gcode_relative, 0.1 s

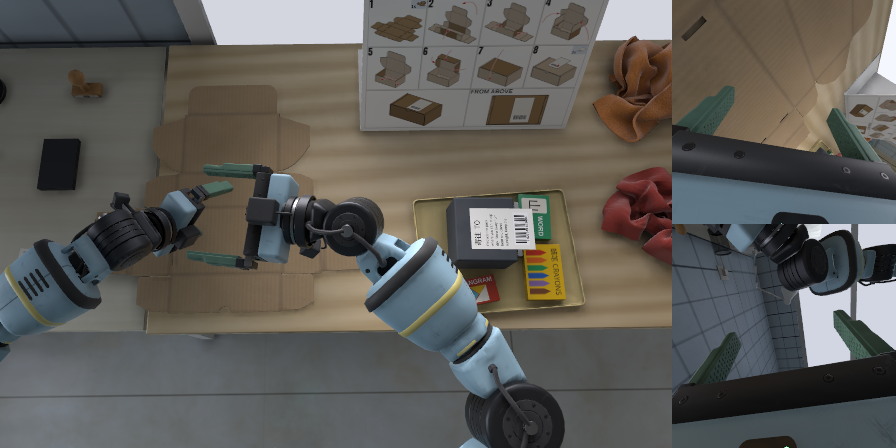R 626 -34 315, 15 97 -19, -99 14 -5, 110. L 700 18 82, 46 -43 -78, 52 -58 63, 110. Base. Camera 412 -213 1023, 27 0 -96, -1 -100 0

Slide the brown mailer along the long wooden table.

T1 G91 G1 X17.3 Y-3.6 Z-0.6 A5.2 B8.6 C-5.2 S110.0
